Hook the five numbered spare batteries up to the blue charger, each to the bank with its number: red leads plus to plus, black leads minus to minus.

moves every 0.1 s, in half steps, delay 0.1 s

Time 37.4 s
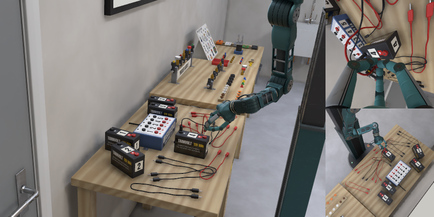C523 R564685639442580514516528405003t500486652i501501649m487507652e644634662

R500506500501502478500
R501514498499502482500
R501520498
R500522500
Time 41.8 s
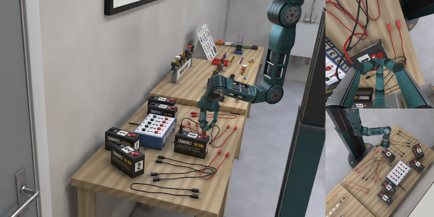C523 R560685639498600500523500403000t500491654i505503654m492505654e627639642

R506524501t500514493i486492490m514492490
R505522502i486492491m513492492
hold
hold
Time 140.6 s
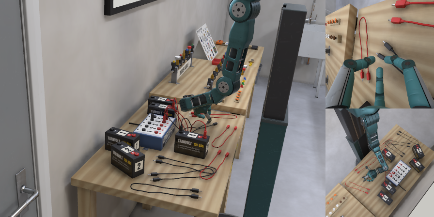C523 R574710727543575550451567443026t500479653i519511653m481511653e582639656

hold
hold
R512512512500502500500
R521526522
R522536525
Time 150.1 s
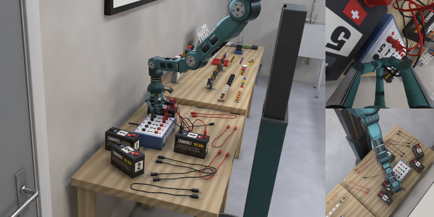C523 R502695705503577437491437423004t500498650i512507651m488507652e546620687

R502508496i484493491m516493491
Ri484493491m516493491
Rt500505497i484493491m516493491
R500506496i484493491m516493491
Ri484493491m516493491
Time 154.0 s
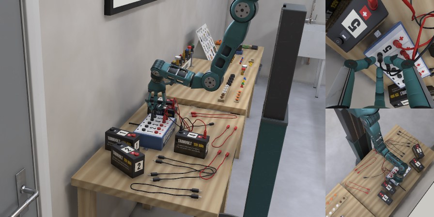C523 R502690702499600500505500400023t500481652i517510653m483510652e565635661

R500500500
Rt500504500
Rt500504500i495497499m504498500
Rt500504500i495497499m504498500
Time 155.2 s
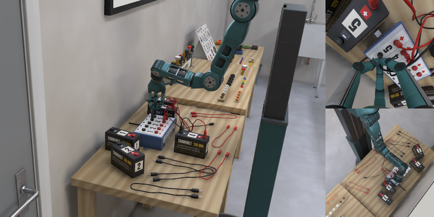C523 R501690702499600500505500400001t500493654i507504654m491505654e564635661

R501524498t500506497i492495495m509495495
R503526499499500497500t500507496i488493493m513492493
R503526499t500510495i485491492m516491491
R503524499
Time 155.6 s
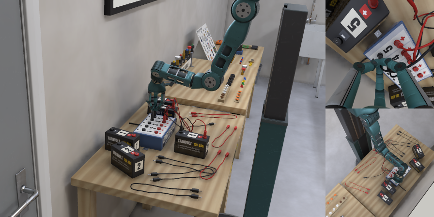C523 R501692702499600500505500400000t500494652i506504653m491505654e564635661

R503524499
R503526499
R503528499
hold
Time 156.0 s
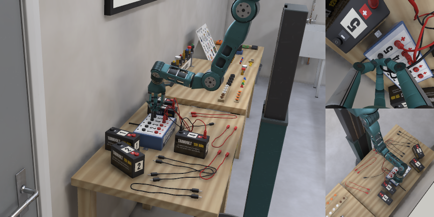C523 R501692702498600500505500400000t500494653i506504653m491505654e564635661

R500530500
hold
hold
R497504503t500509495
R499504502500500500500t500504497i491495494m510494494
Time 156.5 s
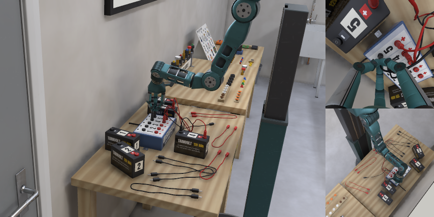C523 R501692702499600500505500400000t500494653i506504654m491505654e564635661

R498506499t500494499i502501497m500500497
R501504498500500500500t500486500i511506499m492505499
R501496498t500485500i513507499m490506499
R500484500i513507501m489506501
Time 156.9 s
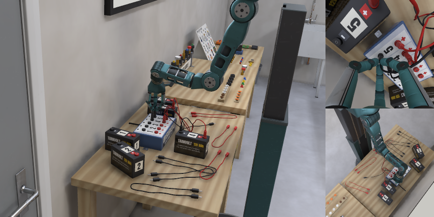C523 R501692702499600500505500400016t500483652i513508652m486508652e564635661

R500466500t500496500i506504500m494503500
R500450500i502501500m498501500
R500430500
R504418502500502500500
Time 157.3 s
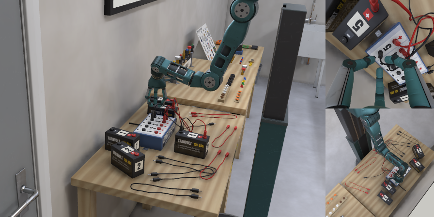C523 R501682702499600500505500400027t500479652i519511652m481511652e564635661

R523424512505512498500
R547440527511522496500
R570458539514534493500
R586472548515540491500
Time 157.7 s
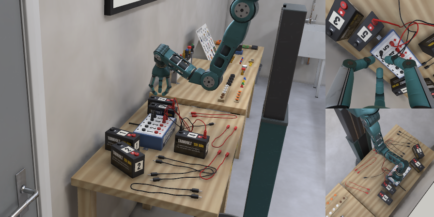C523 R510668707501600506490506401027t500479652i519511652m481511652e564635662

R593484552516542488500
R593490552515542485500
R591492551515542485500
R592492553517542486500
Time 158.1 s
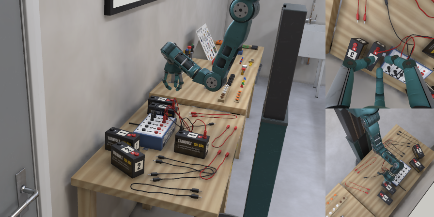C523 R529666718513598514463518409027t500479652i519511652m481511652e569636663

R592492555518544484500
R592496555520546485500
R591506551521546483500
R591522542521544483500
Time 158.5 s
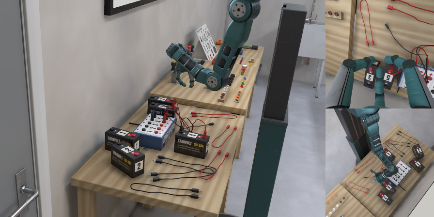C523 R549665729529594521439534429027t500479652i519511652m481511652e571636665

R585546526519538482500
R576568511516530483500
R564584498513522486500
R552592486512516488500
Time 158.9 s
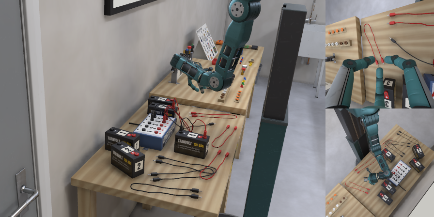C523 R565677733544587522429549449027t500479652i519511652m481511652e575637664

R541598476511510490500
R533600469508506491500
R524598465510504493500
R520594463511502496500
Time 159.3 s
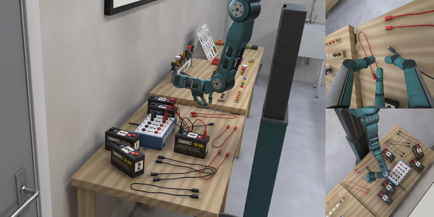C523 R573697727552582526431557457027t500479652i519511652m481511652e577638662

R514576469510500498500
R508552477506500501500
R500526489
hold
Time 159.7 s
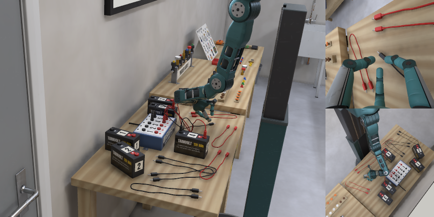C523 R575709722552580530431560460027t500479652i519511652m481511652e575637662

R499500502500500500500
R500500500
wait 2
R513512506500498500500
R524526510
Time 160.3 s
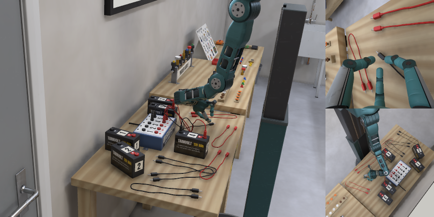C523 R575709722552580530431560460027t500479652i519511652m481511652e575637663

R526538511
R516540509
R508532506
R501520503
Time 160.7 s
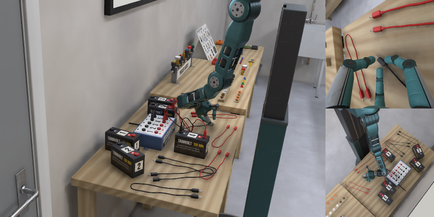C523 R580717724552580531432561459027t500479652i519511652m481511652e572636667

Ri499500501
R501506498499500502500
Rm498501502
R503506499i502501502
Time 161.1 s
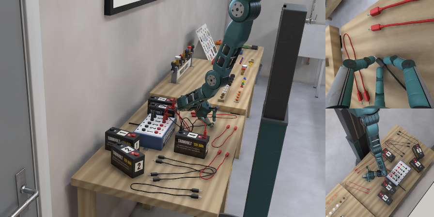C523 R579718724552580531431561460023t500479652i516509651m483510651e571636668

Rt500502500i500500502m499501502
Rt500504500i498499501m502499501
Rt500504500i497499501m502499501
Rt500504500i497498501m502499501
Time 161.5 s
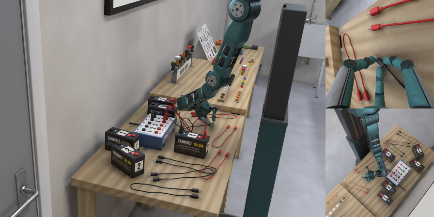C523 R579718724552580531431560460018t500481652i514508652m485509651e571636668

Rt500504500i502501501m498501501
Rt500504500
Rt500504500
Rt500504500
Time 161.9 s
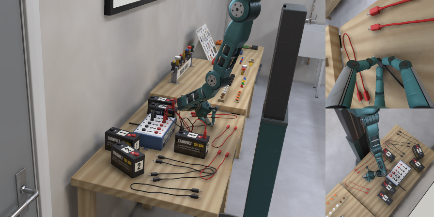C523 R579718724552580531431560460014t500486652i513508651m486508651e571636668

Rt500504500
Rt500505500
Rt500502498i498499499m502499499
Rt500506496i493496496m507496497
Rt500504497i494497497m505497498
R501496498t500505498i494497498m506497498
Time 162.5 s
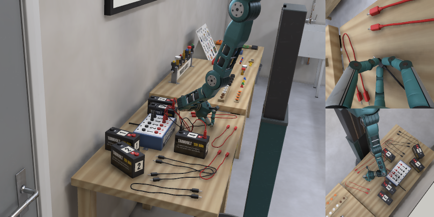C523 R580718725552580531431560460010t500489652i512507651m487508651e571636668

R501488498i493496497m506497497
R503476499t500505498i492496496m508496496
R502470501i490495495m510495495
R500474500t500503498i489494494m511495494
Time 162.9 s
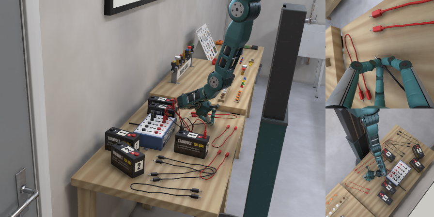C523 R580715724552580530431560459007t500493650i512507651m487508651e574637665

R500480500t500503498i488494493m512494494
Rt500504498i487494493m513494493
Ri485493492m515493492
Rt500504498i484493491m516493491
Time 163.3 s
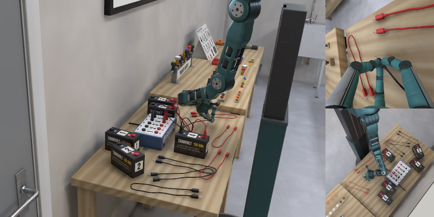C523 R580712724552580530431560459006t500494649i512507651m487507651e577637663

Ri484493491m516493491
Ri484493491m516493491
Ri484494490m516494491
R498498499501500503500i483494491m516494491
R499492493509504510500t500503499i483494491m517494491
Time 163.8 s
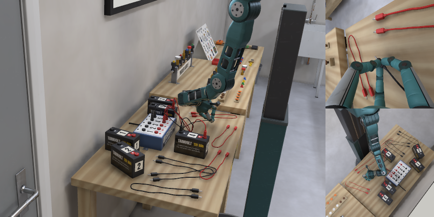C523 R580712724551580531431560460005t500495649i511507651m487507651e577638662

R498482484519508521500i483495491m517494491
R493460475529508533500t500502499i483495490m517495491
R484436471537506540500i483495490m517495491
R471418472536500542500i482495490m518495491
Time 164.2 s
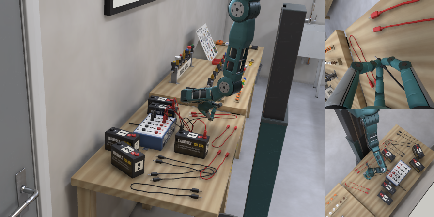C523 R578706721539582541420552471005t500495650i511507651m487507651e584639655

R459408478533492539500i483495491m517495491
R449406482529484533500i483496491m517495491
R442408483525482528500t500501499i483496490m518495490
R433416484520480529500i482496490m518495490
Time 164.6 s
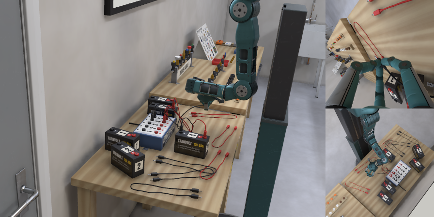C523 R567685717512577563409534475005t500495649i511507651m487507651e602637645

R425422482517480527500t500501500i482496490m518495490
R416434483512480527500t500501500i483496491m517496491
R410446482510482528500i483496491m517496491
R402460484504488530500i482496491m518496491
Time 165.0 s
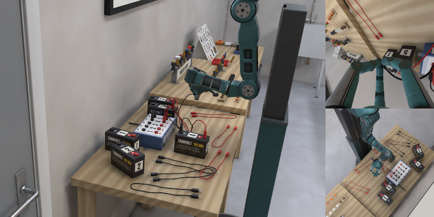C523 R552672714490571570408521466006t500494650i511507651m487507651e604637646

R395472485500492530500i482496490m518496490
R390486491495500533500t500500501i482496490m518496490
R391496500491506535500i482496490m519496490
R391502514487516540500i482497490m518496490
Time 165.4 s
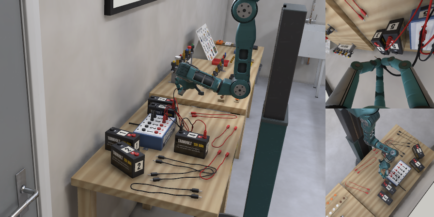C523 R530667711473567569407500464006t500494650i511507651m487507650e595638651

R394506523483526543500i482497490m518496490
R406508535483534545500t500499500i482497490m518497490
R420508544483540545500i482497490m518497490
R437506549485546544500t500508495i486492492m514492493
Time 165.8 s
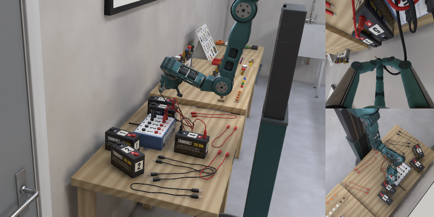C523 R507668718466565568407464488006t500494650i511507651m487507650e572637657

R451504546486550542500
R464504543487552540500
R473502536488552538500
R479502528488552536500
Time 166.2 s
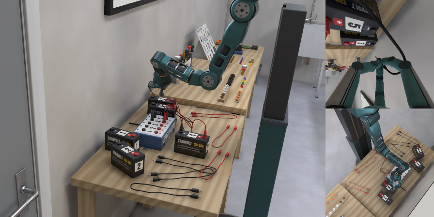C523 R499669727474562574424440524004t500497648i512507651m487507651e560634664

R485500520489554535500m514492492
R487500510490556533500
R487500499490556533500
R489500486492556534500
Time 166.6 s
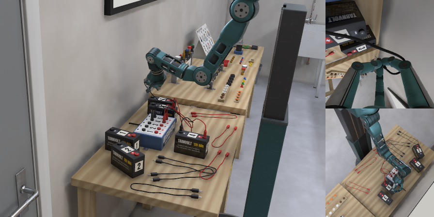C523 R496669729489563577456428553004t500497648i512507651m487507651e554631667

R491500481493558532500
R495504482493558530500
R499508488494560528500
R507522505494562524500
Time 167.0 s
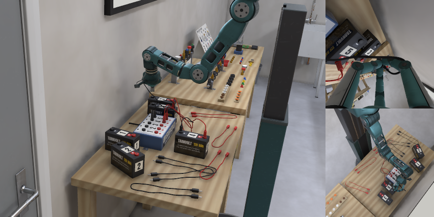C523 R495670726507566575497425566004t500497648i512507651m487507651e551629668

R512538518495562517500
R506556516496554509500
R495566502497542503500
R493554497498524499500
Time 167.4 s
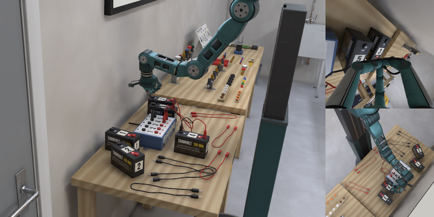C523 R497681728529569566528428563004t500497648i512507651m487507651e544624673

R497532497
R501514498
hold
hold
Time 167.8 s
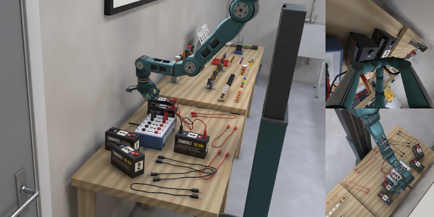C523 R497685728532569565530428562004t500497648i512507651m487507651e543623673

hold
hold
hold
R500506500499500502500
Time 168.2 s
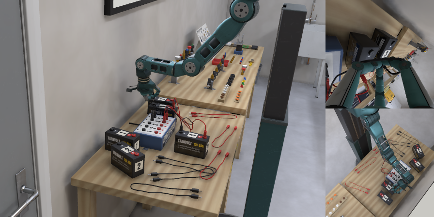C523 R497685728532569565530428562004t500497648i512507651m487507651e543623673

R500518500494500504500
R502526501492500503500
R499524502
R500518500499500502500
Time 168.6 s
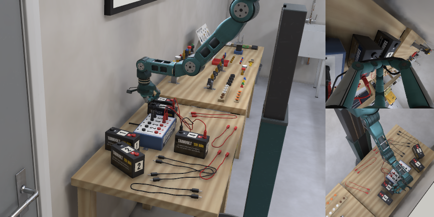C523 R497689728531572562532431565004t500497648i512507651m487507651e542623675

R501514498
R503508499t500504498
hold
R501506503
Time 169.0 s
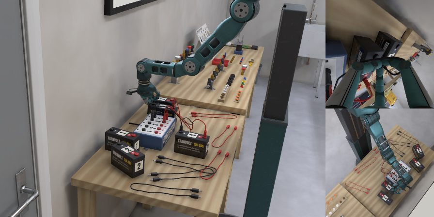C523 R496690728530572562532431564004t500498648i512507651m487507651e543623674

hold
R502508501
hold
hold
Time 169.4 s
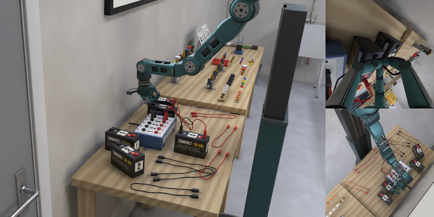C523 R496690728530572562532431564003t500498648i512507651m487507651e542623675

hold
R501502503t500503499i486492493m513493493
Rt500495501i493496496m507496496
R502502501t500486503i502501500m499501500
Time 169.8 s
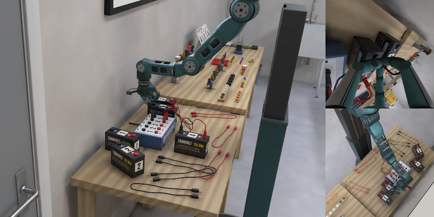C523 R496690728530572562532431565004t500497648i512507652m487507651e542623675

R501500498496500500500t500483504i505503501m496503501
R502494501481500509500t500486504i506503501m495503502
R504488506464500517500t500491502i505503501
R506484511453500523500t500494502m498501501
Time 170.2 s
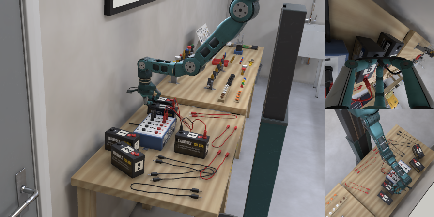C523 R496690728527578556535438570021t500481652i516509652m483510652e543623676

R506482511450500524500t500496501
R505480513453500523500
R505482513453500523500
R507484514453500523500t500503499
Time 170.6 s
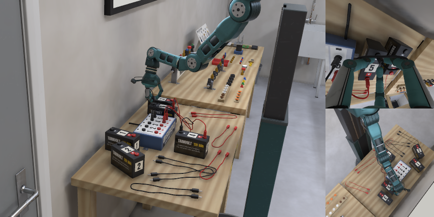C523 R498687729510597522543476587026t500477653i517510652m482510653e548621688

R506484516455500522500
R503488512470500513500
hold
Rt500501500
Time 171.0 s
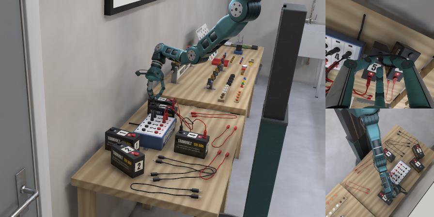C523 R498684730500600500544500590023t500480653i517510652m482510653e549615697

hold
R499500502t500503500i499500501m503498500
R500506504t500505500i497498501m505497500
R499512506t500505500
